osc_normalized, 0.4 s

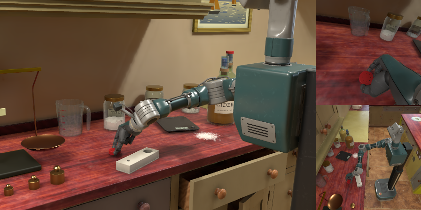R 598 147 947, 24 37 -90, 85 -52 1, 25, tips 15 18 124, 14 72 125, 6 44 69, -10 40 62, -21 40 55. Base. Camera -440 976 1452, 68 -69 -24, -71 -71 3

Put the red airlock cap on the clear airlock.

[-0.006, -0.085, 0.209, 0.000, 0.000, 0.000, 0.79, 0.000, 0.000, 0.000, 0.000, 0.000, 0.000, 0.000, 0.000, -0.023, 0.001, 0.006, -0.021, -0.004, 0.004, -0.018, 0.000, 0.000, 0.000]
